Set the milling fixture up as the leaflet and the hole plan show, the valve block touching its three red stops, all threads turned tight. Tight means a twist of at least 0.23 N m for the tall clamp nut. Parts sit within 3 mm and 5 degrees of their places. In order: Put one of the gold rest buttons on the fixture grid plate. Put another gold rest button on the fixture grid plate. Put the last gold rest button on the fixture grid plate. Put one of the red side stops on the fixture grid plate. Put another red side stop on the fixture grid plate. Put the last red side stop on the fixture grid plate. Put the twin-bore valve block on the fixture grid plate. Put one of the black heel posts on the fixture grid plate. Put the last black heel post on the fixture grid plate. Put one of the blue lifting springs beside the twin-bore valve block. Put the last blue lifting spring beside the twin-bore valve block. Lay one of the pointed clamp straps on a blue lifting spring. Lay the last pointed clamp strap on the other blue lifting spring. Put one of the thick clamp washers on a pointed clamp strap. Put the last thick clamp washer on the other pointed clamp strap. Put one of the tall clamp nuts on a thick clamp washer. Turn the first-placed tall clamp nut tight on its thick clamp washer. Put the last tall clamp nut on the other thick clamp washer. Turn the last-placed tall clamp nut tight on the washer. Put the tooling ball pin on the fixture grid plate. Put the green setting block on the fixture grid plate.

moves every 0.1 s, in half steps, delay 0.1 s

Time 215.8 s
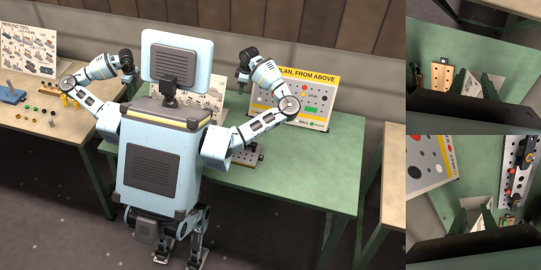C546 R537808621485599504477500403034e582783557 L395825644500600500534500594036e326794619

R480476596506514516500
R462490594506514516500
R448504590506516516500
R439516582506514516500
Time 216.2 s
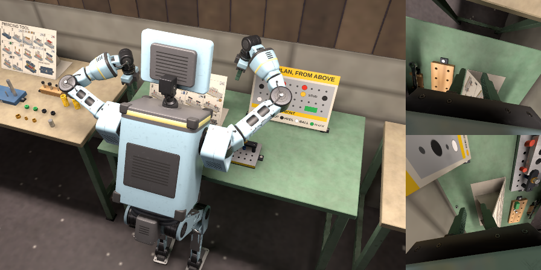C546 R533803641474596509467500406034e574780570 L395825644500600500534500594036e326794619

R435526577508512514500
R435538573506512513500e464516546
R438546568505510510500e465518540
R446556563505508508500e467524538
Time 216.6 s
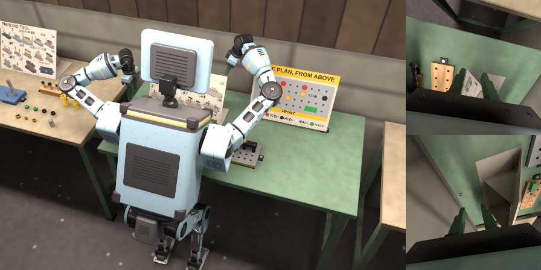C546 R520808657465593515459500409034e566783581 L395825644500600500534500594036e326794619

R454568558503506507500
R463576555
R472580551
R481578545
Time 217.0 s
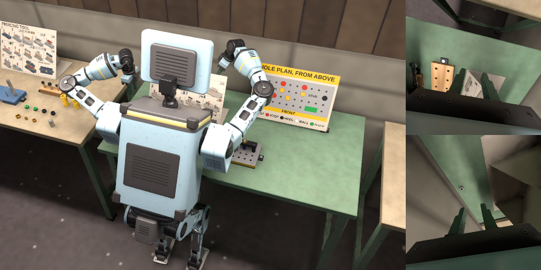C546 R510822670462591518455499411034e558790589 L395825644500600500534500594036e326795619

R485576538
R491570532
R495564530e477526514
R495558527
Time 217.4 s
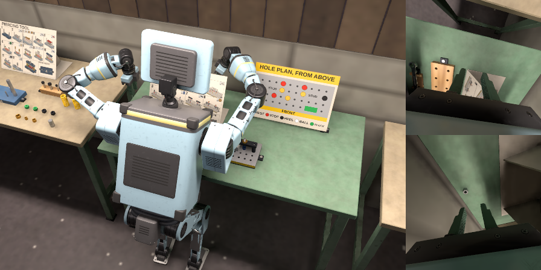C546 R506838678462591518455499411034e551798595 L395825644500600500534500594036e326795619

R493554526
R493550522
R495542518
R497536512
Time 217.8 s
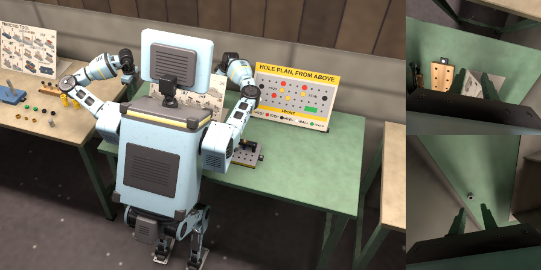C546 R505850684462590518455499411034e546803599 L394825644500600500534500594036e326794619

R498528506
R498514503
hold
R500500500
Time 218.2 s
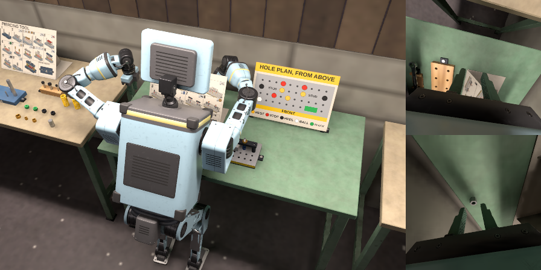C546 R505856685462590519455499411034e543807600 L395825644500600500534500594036e326794619

hold
R500504500
R497516501
R492528502
R489532502
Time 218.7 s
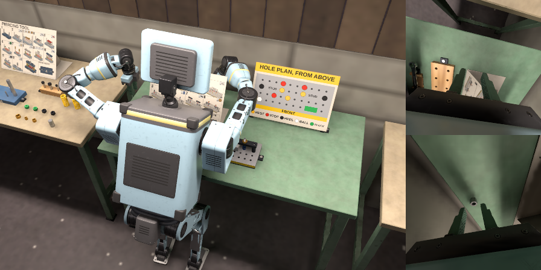C546 R504857686462590519455499411034e543807600 L395825644500600500534500594036e326794619

R491526504
R493518503
R496510502
hold
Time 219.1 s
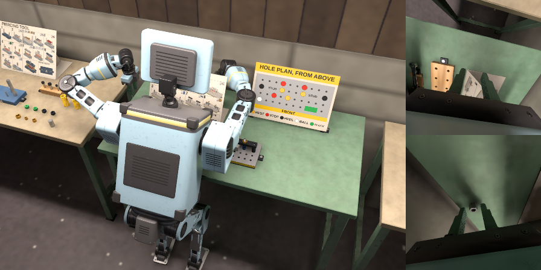C546 R502863686462590519455499411034e541811600 L395825644500600500534500594036e326794619

R500502500
R500500500500500500466
hold
R500500500
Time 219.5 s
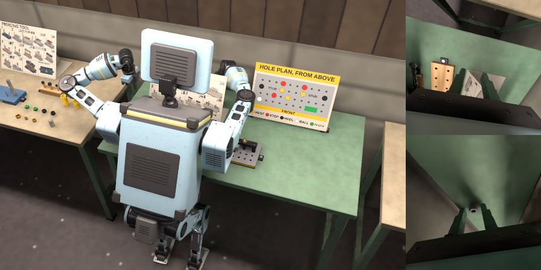C546 R502864686462590519455499411031e541811601 L395825644500600500534500594036e326794619

hold
hold
hold
R504488498
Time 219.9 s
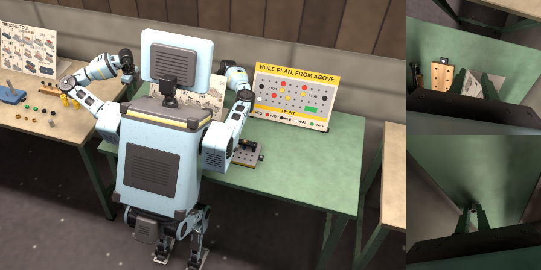C546 R502864686462590519455499411016e541811601 L395825644500600500534500594036e326794619

R507476497
R512464496
R513460494e516474494
R513454491
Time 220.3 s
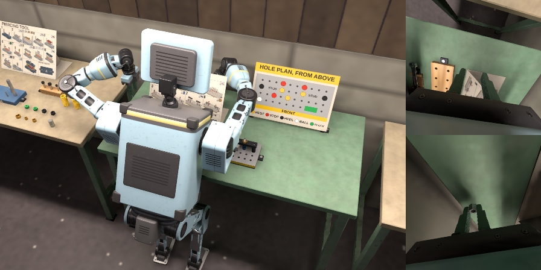C546 R504858686462590519455500411016e542809600 L395825644500600500534500594036e326794619

R509452486
R506448480
R506444475
R507438471
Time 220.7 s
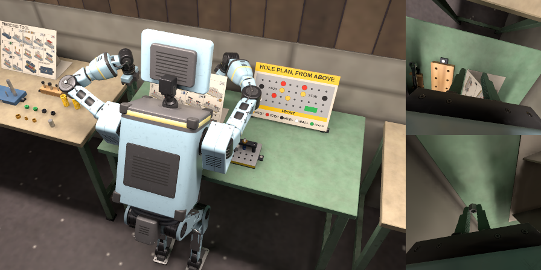C546 R506846682462591519455500411016e549802597 L395825644500600500534500594036e326795619

R506432468
R508426465500500500500e530460479
R508420460e530454474
R516418456e531454470
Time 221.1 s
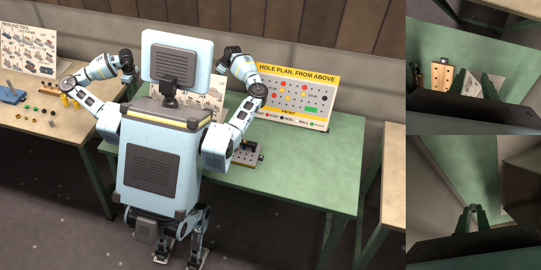C546 R508832675462590520455500411016e554796594 L395825644500600500534500594036e326795619

R523418453
R530426448
R537428445
R549438441
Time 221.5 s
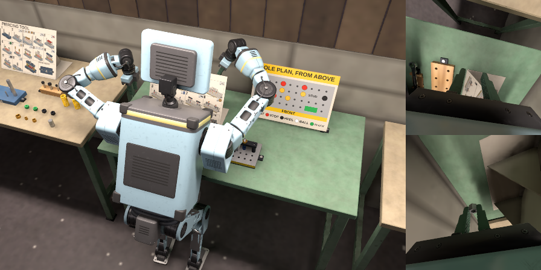C546 R513815665462590520455500411016e561787586 L394825644500600500534500594036e326795619

R556448438
R561460434500498500500
R560470431500496500500
R555480424497490501500e545498436
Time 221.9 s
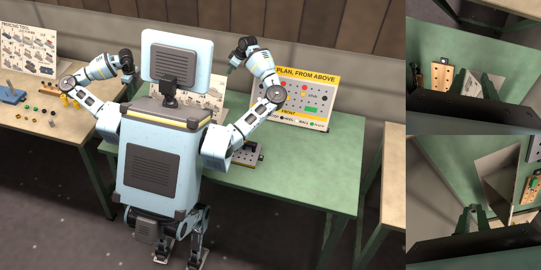C546 R525805651462590520455501411016e571784575 L395825644500600500534500594036e326795619

R548490417497482501500
R532506409500476500500
R513522404500472500500
R493534406497470501500
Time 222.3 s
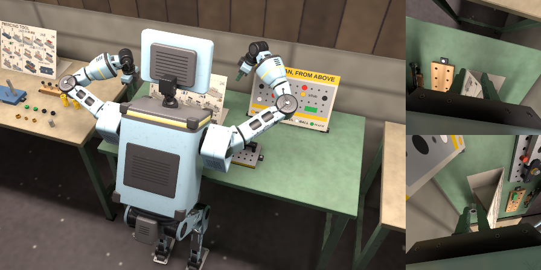C546 R534804633460590515468501405016e581786561 L395825644500600500534500594036e326794619

R478540411497470501500
R468546416498472499500e521520452
R463546420500478500500
R464542430499484502500
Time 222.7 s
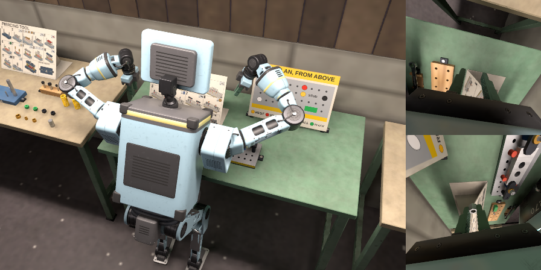C546 R529812614458591505488500401016e587791550 L395825644500600500534500594036e326795619

R472534447
R482520472497496501500
hold
hold
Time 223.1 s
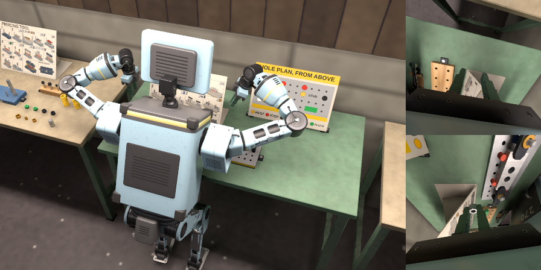C546 R524818605457590502493499400016e589794543 L395825644500600500534500594036e326795619

hold
hold
B497497500
R500500500 B493492500
B488487500
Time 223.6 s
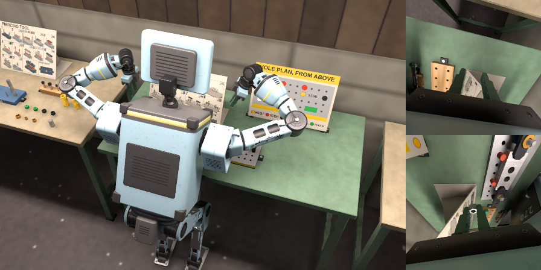C546 R524818605457590502493499400016e589794543 L395825644500600500534500594036e326795619

B483482500
B479477500
B476472500
B472469500
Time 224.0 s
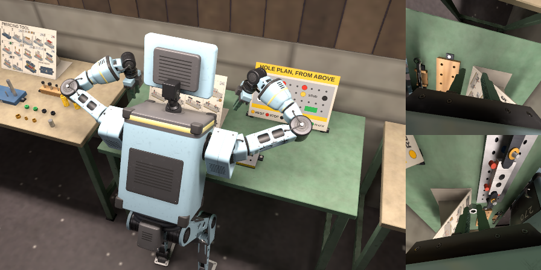C546 R529818596457590502493499400016e594794534 L399825635500600500534500594036e331795610

B469467500
B468465499
B467463499
B467463500
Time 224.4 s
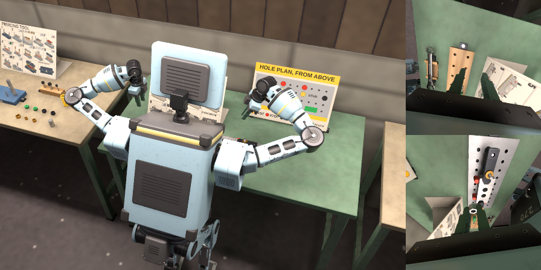C546 R538818579457590502493499400016e603794517 L408825618500600500534500594036e340795593

B468464500
B469466500
B470468500
B473471500
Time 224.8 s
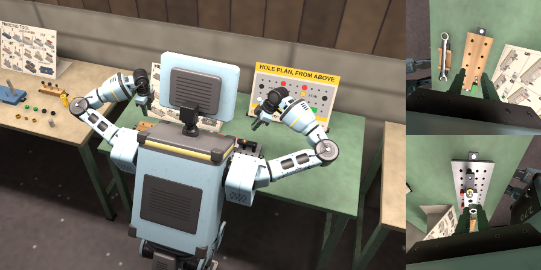C546 R548818560457590502493499400016e613794499 L419825600500600500534500594036e350795575

B477474500
B481478500
B485484500
B490489499
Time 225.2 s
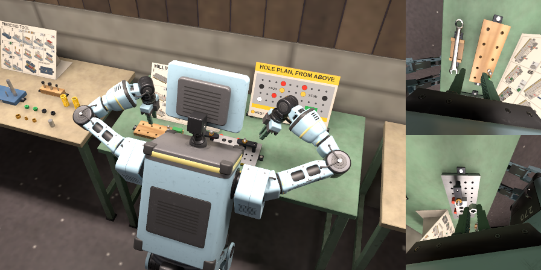C546 R556818546457590502493499400016e620794485 L426825586500600500534500594036e357795561

hold
hold
R500500504500500500500
R499500502
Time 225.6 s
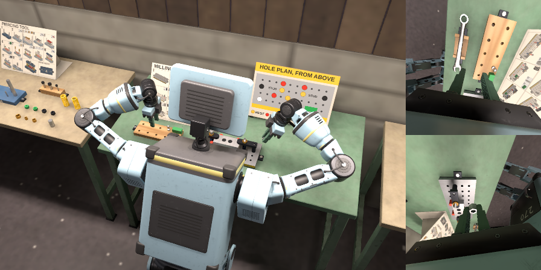C546 R558818543457590502493499400016e622794481 L428825583500600500534500594036e359795558

hold
hold
hold
hold
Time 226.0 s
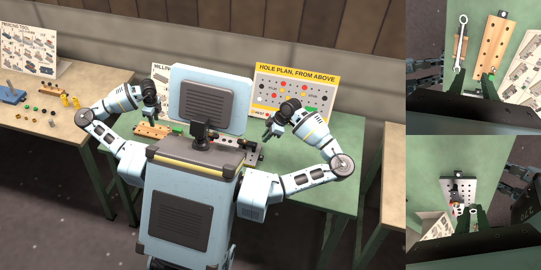C546 R558818543457590503493500400016e622794482 L428825583500600500534500594036e359795558

R494494501500464500500
R490488501500428500500
R487492506500414500500
R487498509500414500500
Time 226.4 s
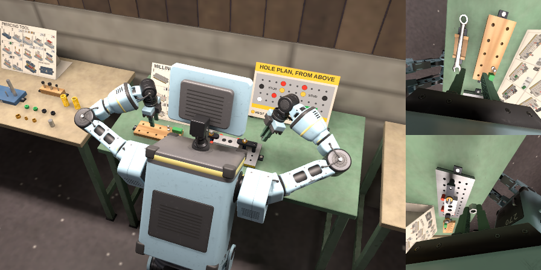C546 R556817543459590488527500404016e620794488 L428825583500600500534500594036e359795558

R489504507500412500500e464490572
R491506506500414500500e463464559
R493508507501414498500e463448548
R493508507501414498500e460440541
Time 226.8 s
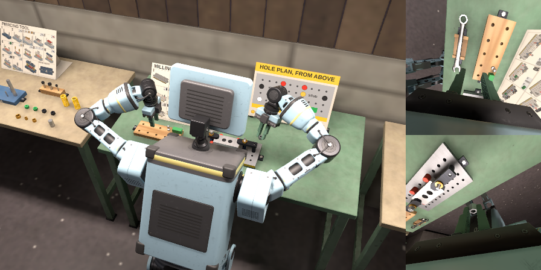C546 R554818545474590465579499439016e613791503 L428826583500600500534500594036e359795558

R495506508500414500500e456432536
R496510510500414500500e452432531
R497508512502414501500e451434526
R497508512500414500500e453444522
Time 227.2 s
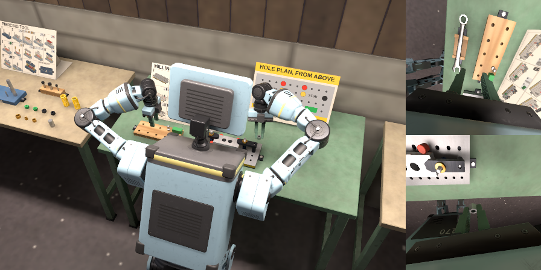C546 R553819547501590456600499499016e604778511 L428825583500600500534500594036e359795558

R499508513500412500500e458460521
R498510515500412500500e465472518
R497510517500412500500e471476512
R495510518500412500500e482488510
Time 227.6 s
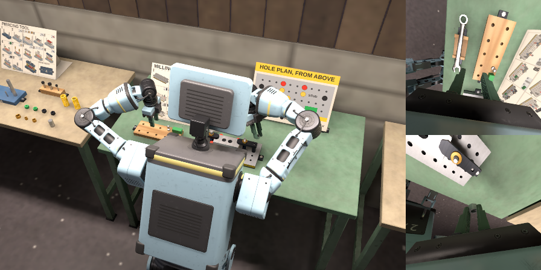C546 R552821550527589464580499560016e595769516 L428825583500600500534500594036e359795558

R494510517500414500500e489500510
R493512519499414502500e498506506
R492510521499414502500e503508502
R492510521500412500500e509508496
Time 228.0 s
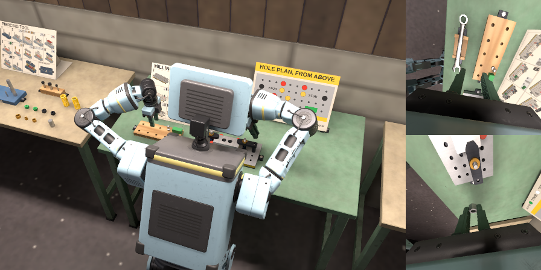C546 R551823554543589487528500596016e592768518 L428825583500600500534500594036e359795558

R490512520500412500500e514508492
R487512520500414500500
R485512519499414502500
R484512518499414502500
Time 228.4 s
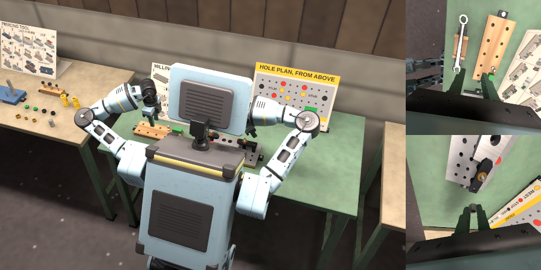C546 R548826559542589515464501593016e594770517 L428825583500600500534500594036e359795558

R484512518500414500500e535518475
R482514517500412500500e539526472
R480514516500414500500e543540473
R480516513499414502500e543544470
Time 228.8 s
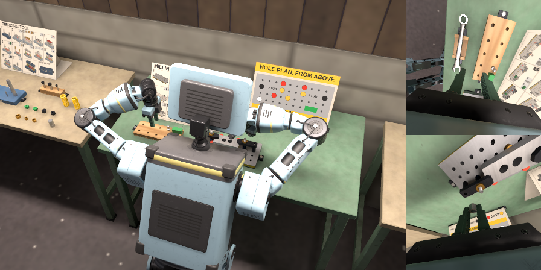C546 R544829562524590537415501553016e601775513 L428825583500600500534500594036e359795558

R480518513499412502500e540542466
R481518512502412501500e536542466
R481520507502414501500e533540466
R483520504502420501500e528538470
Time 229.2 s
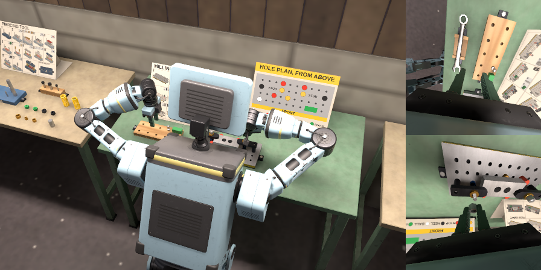C546 R540832565497590544400501491016e610784506 L428825583500600500534500594036e359795558

R491512504500448500500e514524485
Re506508494
R500500500
hold
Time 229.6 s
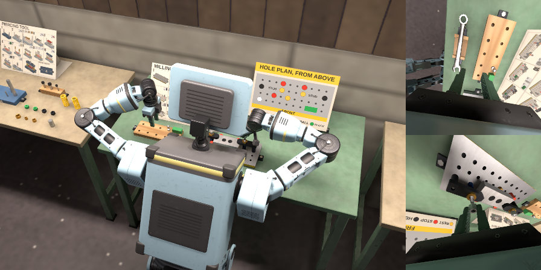C546 R539835566484590540408501462016e613789502 L428825583500600500534500594036e359795558

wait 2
R500502500
R500508500
R500512500
R500512500
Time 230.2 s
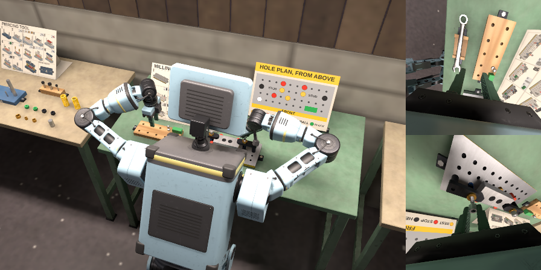C546 R539835566484590540408501462016e613789502 L428825583500600500534500594036e359795558

R500512500
R500512500
R500510500
R500510500
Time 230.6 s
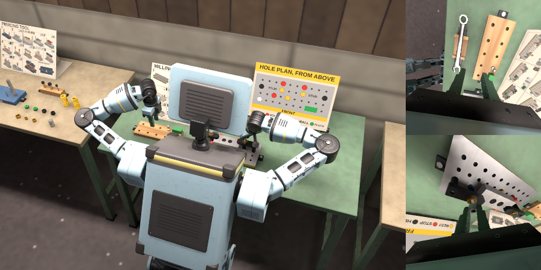C546 R539838566484590540408501462016e613791503 L428825583500600500534500594036e359795558

R500512500
R500510500
hold
R501504498499500502500
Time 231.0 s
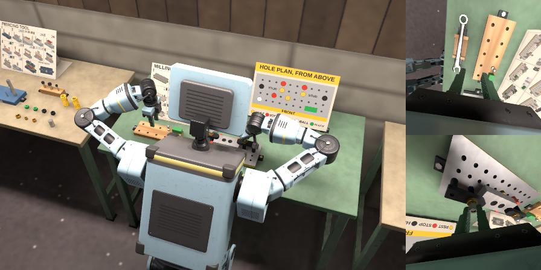C546 R539840566485590541408501462016e613792503 L428825583500600500534500594036e359795558

hold
hold
R501502498489500495511
R501502498476500489500
